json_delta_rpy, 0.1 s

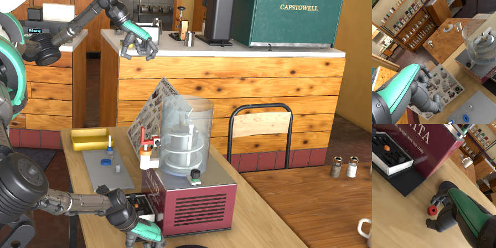R 395 -249 16, 0 1 -100, 98 20 0, 42, tips 15 18 125, 24 75 126, 6 76 126, -10 40 65, -22 40 58. L 477 247 421, 0 0 -100, -98 18 0, 29, tips 16 -16 107, 16 -78 108, 6 -44 74, -10 -40 66, -22 -39 60. Base. Camera 117 -1238 790, 32 88 -36, 95 -32 8

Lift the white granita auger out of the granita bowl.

{"right": {"position": {"x": 0.0, "y": 0.0, "z": 1.4}, "little": {"little_x": 0.2, "little_y": -0.5, "little_z": 0.9}}}
